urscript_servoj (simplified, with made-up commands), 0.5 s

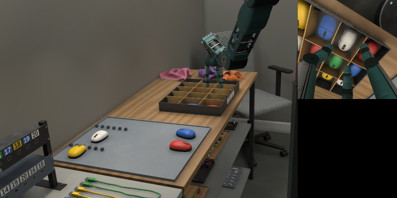R joints 72 32 72 -28 -69 -139, 191 -534 139, -3 -8 -100, 37 92 -9, 64, tips 0 -42 161, 34 20 164, -35 20 164. Torso joints 771. Base. Camera 346 1328 701, 9 -94 -32, -99 -8 -7
servoj([1.2630, 0.5531, 1.2626, -0.4969, -1.2019, -2.4178])
rq_move(144)
set_thumb([0.000, -0.042, 0.161])
set_index([0.034, 0.020, 0.164])
set_middle([-0.035, 0.020, 0.164])
set_torso([0.771])
set_base([0.000, 0.000, 0.0000])

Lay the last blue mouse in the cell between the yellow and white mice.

servoj([1.1826, 0.4601, 1.4160, -0.5444, -1.3381, -2.3363])
rq_move(135)
set_thumb([0.000, -0.052, 0.156])
set_index([0.035, 0.019, 0.164])
set_middle([-0.034, 0.019, 0.164])
